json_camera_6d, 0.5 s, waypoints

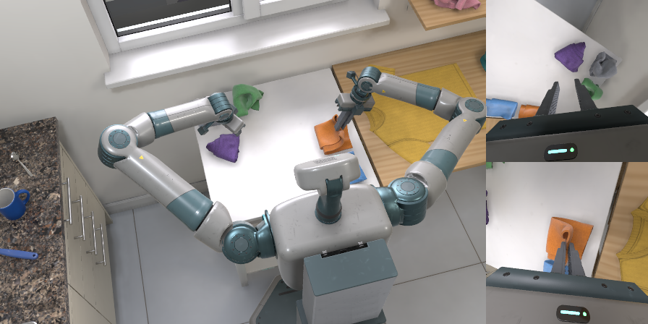R 363 -132 2038, -25 57 78, 95 -2 33, 7. L -36 -118 1905, 15 20 97, -76 -61 24, 40. Base. Camera 2536, -8 -52 -85
{"right": {"position": [0.363, -0.132, 2.038], "rotation": [-0.204, -0.824, 0.529, 0.945, -0.025, 0.325], "gripper": 0.007}, "left": {"position": [-0.036, -0.118, 1.905], "rotation": [-0.637, 0.769, -0.057, -0.756, -0.608, 0.241], "gripper": 0.040}, "base": [0.000, 0.000, 0.000]}

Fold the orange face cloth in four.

{"right": {"position": [0.373, -0.128, 2.047], "rotation": [-0.205, -0.826, 0.524, 0.920, 0.020, 0.391], "gripper": 0.006}, "left": {"position": [-0.036, -0.118, 1.905], "rotation": [-0.636, 0.769, -0.057, -0.756, -0.608, 0.241], "gripper": 0.040}, "base": [0.000, 0.000, 0.000]}
